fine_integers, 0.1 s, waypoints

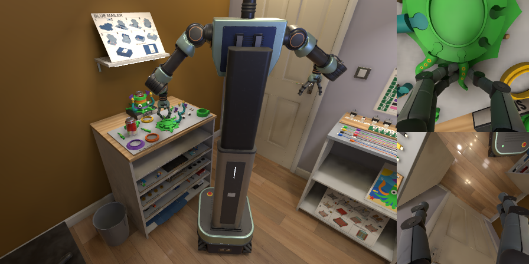R 424 -591 1078, 0 0 -100, 0 100 0, 126, tips 0 -75 146, 12 74 147, -12 74 147. L 319 489 893, 0 1 -100, -29 96 1, 14, tips 0 16 145, 12 -15 146, -12 -14 146. Base. Camera -1016 177 1625, 84 3 -54, 5 -100 1
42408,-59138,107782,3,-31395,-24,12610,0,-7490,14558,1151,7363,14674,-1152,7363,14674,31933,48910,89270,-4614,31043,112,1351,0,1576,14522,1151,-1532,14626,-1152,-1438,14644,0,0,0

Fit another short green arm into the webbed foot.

42411,-59205,107746,3,-31405,-18,12610,0,-7487,14559,1152,7360,14675,-1152,7360,14675,31914,48930,89213,-4617,31044,111,2318,0,1993,14567,1152,-2024,14653,-1152,-1931,14674,-2,-2,1
